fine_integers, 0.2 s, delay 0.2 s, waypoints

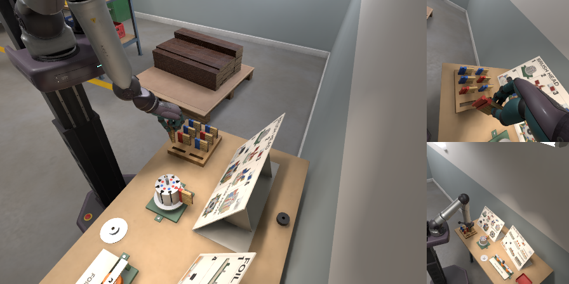R 388 173 1045, -1 1 -100, 43 90 1, 6, tips 14 36 124, 24 57 125, 7 58 125, -10 43 56, -22 42 51. Base. Camera 925 -215 1625, -46 54 -71, 74 67 3
38821,17307,104505,-6827,-30562,-206,646,1434,3597,12414,2449,5702,12548,655,5783,12537,-1003,4313,5580,-2204,4221,5084,0,0,0

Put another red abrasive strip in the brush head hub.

40257,13545,104803,-14875,-27633,-184,0,1762,5777,11524,2192,4593,12133,548,4708,12013,-1015,4339,5573,-2137,4135,5124,23,-21,-1
